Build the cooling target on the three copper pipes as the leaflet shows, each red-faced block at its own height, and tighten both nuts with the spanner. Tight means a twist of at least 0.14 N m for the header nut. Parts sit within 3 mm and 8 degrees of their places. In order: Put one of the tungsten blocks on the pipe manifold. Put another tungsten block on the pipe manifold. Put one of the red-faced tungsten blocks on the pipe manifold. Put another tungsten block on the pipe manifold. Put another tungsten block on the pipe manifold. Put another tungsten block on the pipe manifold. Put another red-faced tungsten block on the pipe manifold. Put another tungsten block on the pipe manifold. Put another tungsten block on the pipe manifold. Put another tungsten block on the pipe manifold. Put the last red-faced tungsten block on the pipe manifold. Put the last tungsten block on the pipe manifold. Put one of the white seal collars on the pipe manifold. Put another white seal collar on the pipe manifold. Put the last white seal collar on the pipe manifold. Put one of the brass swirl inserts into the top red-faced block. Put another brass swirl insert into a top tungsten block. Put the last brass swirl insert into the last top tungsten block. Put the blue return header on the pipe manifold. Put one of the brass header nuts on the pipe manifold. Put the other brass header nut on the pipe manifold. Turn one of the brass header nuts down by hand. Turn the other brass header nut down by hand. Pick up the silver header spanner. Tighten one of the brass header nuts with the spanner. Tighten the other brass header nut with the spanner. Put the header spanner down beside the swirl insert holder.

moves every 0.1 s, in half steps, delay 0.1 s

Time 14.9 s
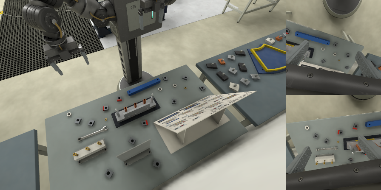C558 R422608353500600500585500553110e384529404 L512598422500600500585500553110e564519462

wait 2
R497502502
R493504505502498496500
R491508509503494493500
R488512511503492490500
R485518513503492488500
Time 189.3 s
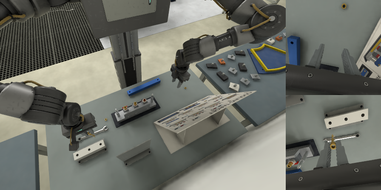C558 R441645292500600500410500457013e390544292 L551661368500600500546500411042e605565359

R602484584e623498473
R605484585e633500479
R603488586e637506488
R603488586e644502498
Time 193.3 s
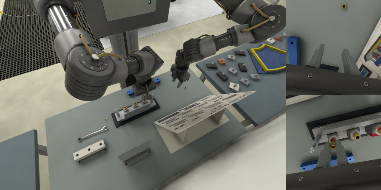C558 R501657341500600500410500457013e468559300 L551661368500600500546500411042e605565359

R500510500
R500512500
R500512500
R500512500
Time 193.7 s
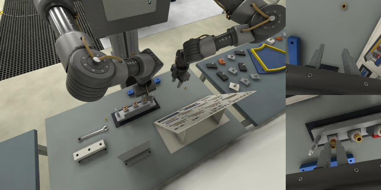C558 R501660341500600500410500457013e468561300 L551661368500600500546500411042e605565359

R500512500
hold
hold
hold
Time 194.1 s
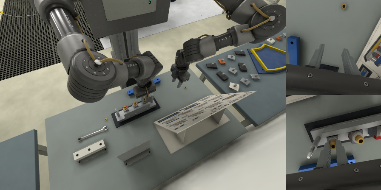C558 R501662341500600500410500457013e468562300 L551661368500600500546500411042e605565359

R498500501500500500529
hold
hold
R500500500
hold
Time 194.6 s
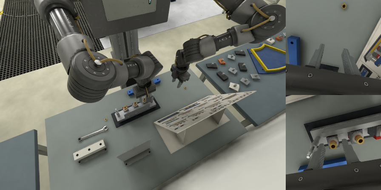C558 R501662341500600500410500457042e468562300 L551661368500600500546500411042e605565359

hold
R498488501 L486500508
R494464502 L460500519
R470454502500496500500e490458485 L427500535
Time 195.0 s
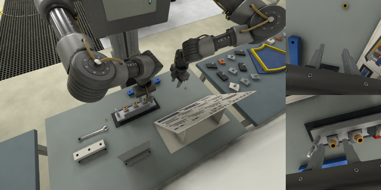C558 R501660342500600500410500457042e468562300 L549661369500600500546500411042e604565359

R429462504500490500500 L397502549
R393484505500486500500 L379506557
R375504503500480500500 L371512560e294536436
R372516496501476502500 L387522551e313528459
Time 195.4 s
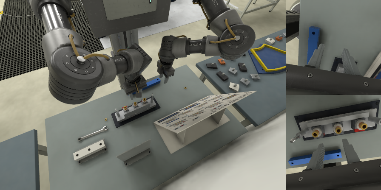C558 R486654342500600500413500451042e462556296 L528662379500600500546500411042e580573347

R374520479501474502500 L419532538e373534490
R383522460500474500500e335534473 L454532525e437534508
R394520441500474500500e309526484
R401526426500476500500e310508498 L497504502
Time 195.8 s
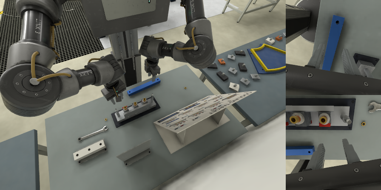C558 R458658335500600500425500434042e426562289 L513668386500600500546500411042e551580342

R408534423500480500500
R426542435500484500500e365512525
R451548456500490500500e404532531 L501500502
R477540477498494501500e452532522
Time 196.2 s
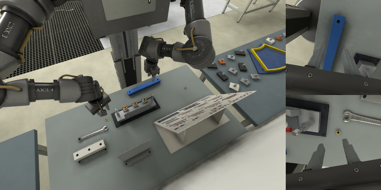C558 R443667322500600500433501426042e398565293 L513668386500600500546500411042e551580342

hold
R500504497
R502500499
hold
